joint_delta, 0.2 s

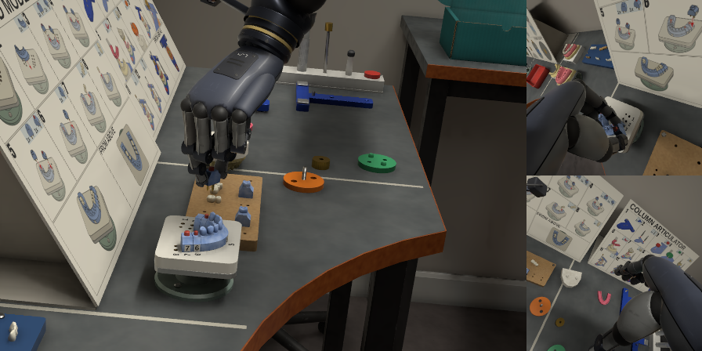R joints 119 11 -79 103 -95 101 -89, 439 49 311, 0 0 -100, 100 0 0, 96, tips 15 -12 123, 21 106 124, 4 106 125, -13 107 122, -28 104 102. L joints -46 135 33 108 77 -75 117, 538 370 107, 0 0 -100, -47 -88 0, 6, tips 15 -31 125, 16 -60 126, 6 -44 65, -10 -42 57, -22 -41 52. Torso joints 639. Camera 361 1225 472, 13 -91 -39, -98 -17 9

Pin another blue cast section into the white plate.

L467533508421565457554494t501491498i501508498m500500500r500500500l501501500
